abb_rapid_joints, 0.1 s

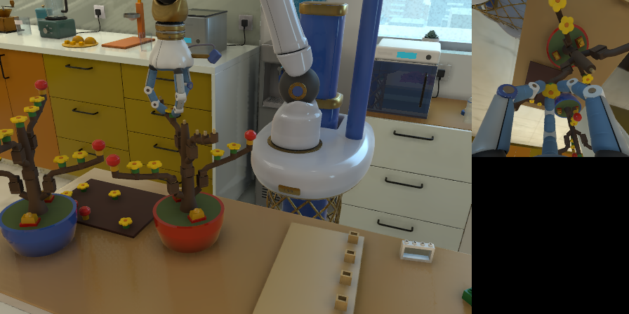R joints 79 16 63 98 -14 74 -3, 430 -180 284, 2 0 -100, 99 -17 2, 22, tips 0 -17 144, 16 11 144, -18 9 145. Torso joints 503. Base. Camera 1198 288 585, -84 -35 -42, -39 92 1
MoveAbsJ [78.7,15.7,63.0,97.7,-14.4,74.2,-3.3], vmax, fine, tool0;
g_MoveTo 22.0;
Set_thumb [0.0,-17.1,144.3];
Set_index [16.0,11.2,143.8];
Set_middle [-18.4,8.9,145.2];
Set_torso [502.9];
Set_base [0.0,0.0,0.0];

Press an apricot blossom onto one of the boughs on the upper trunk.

MoveAbsJ [78.4,15.7,62.8,97.2,-14.4,75.0,-3.3], vmax, fine, tool0;
g_MoveTo 6.9;
Set_thumb [0.0,6.2,130.4];
Set_index [-13.4,-6.9,124.0];
Set_middle [13.4,-7.7,123.2];
Set_base [0.1,0.0,0.0];
